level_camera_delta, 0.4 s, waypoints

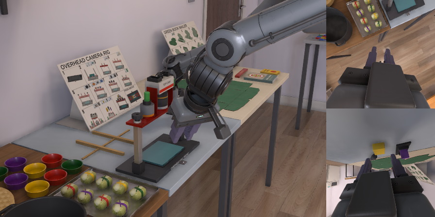R 87 645 1705, 38 75 54, -82 0 58, 58. L 43 404 895, -24 83 51, 90 0 43, 25. Base. Camera 1480, 0 35 93, 100 0 0

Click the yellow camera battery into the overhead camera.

R500501498501509499500 L501500500500500500500 B500500500
